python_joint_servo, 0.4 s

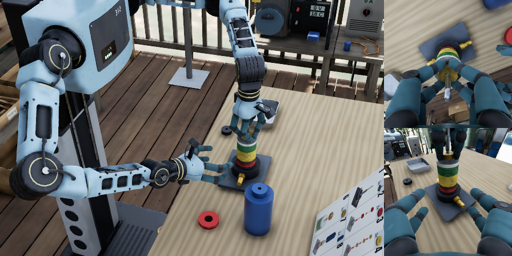R joints 28 59 -73 110 29 2 107, 439 -73 113, 51 78 -36, 83 -55 0, 74, tips 18 -45 131, 19 45 131, -19 45 131, -19 -45 131. L joints 88 13 -105 76 92 -75 125, 502 22 158, 0 0 -100, -47 -88 0, 3, tips 20 8 130, 19 -11 130, -19 -11 130, -19 11 130. Torso joints 764. Base. Camera 739 -1009 1017, -29 73 -62, 94 34 -4
right.servo_j([0.486, 1.032, -1.275, 1.928, 0.502, 0.034, 1.876])
right.gripper.move(0.074)
right.move_thumb(0.018, -0.045, 0.131)
right.move_index(0.019, 0.045, 0.131)
right.move_middle(-0.019, 0.045, 0.131)
right.move_ring(-0.019, -0.045, 0.131)
left.servo_j([1.544, 0.228, -1.832, 1.333, 1.607, -1.306, 2.186])
left.gripper.move(0.003)
left.move_thumb(0.020, 0.008, 0.130)
left.move_index(0.019, -0.011, 0.130)
left.move_middle(-0.019, -0.011, 0.130)
left.move_ring(-0.019, 0.011, 0.130)
torso.move(0.764)
base.move(0.000, 0.000, 0.000)

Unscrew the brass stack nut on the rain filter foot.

right.servo_j([0.485, 1.035, -1.272, 1.934, 0.503, 0.032, 1.876])
right.move_index(0.019, 0.046, 0.131)
left.servo_j([1.554, 0.232, -1.837, 1.348, 1.607, -1.302, 2.849])
left.gripper.move(0.000)
left.move_thumb(0.019, 0.000, 0.126)
left.move_index(0.019, 0.004, 0.123)
left.move_middle(-0.019, 0.005, 0.123)
left.move_ring(-0.019, -0.006, 0.123)
torso.move(0.762)
